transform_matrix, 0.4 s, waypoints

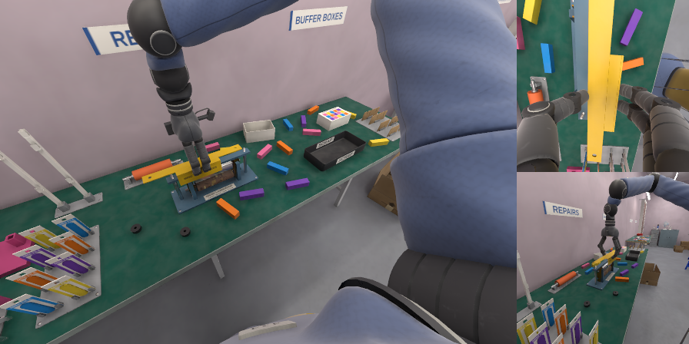R 628 -18 958, 1 0 -100, -99 -17 -1, 46, tips 0 -35 176, 15 34 178, -15 34 178. Base. Camera 131 -34 1371, 66 -26 -71, -36 -93 0
matrix: 0.170 -0.985 0.010 0.628 -0.985 -0.170 0.004 -0.018 -0.002 -0.010 -1.000 0.958; gripper: 0.046; thumb: 0.000 -0.035 0.176; index: 0.015 0.034 0.178; middle: -0.015 0.034 0.178
base: 0.000 0.000 0.000

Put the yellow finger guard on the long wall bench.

matrix: 0.175 -0.946 -0.273 0.516 -0.984 -0.170 -0.043 0.088 -0.006 0.276 -0.961 0.927; gripper: 0.031; thumb: 0.000 -0.013 0.169; index: 0.015 0.017 0.173; middle: -0.015 0.015 0.173
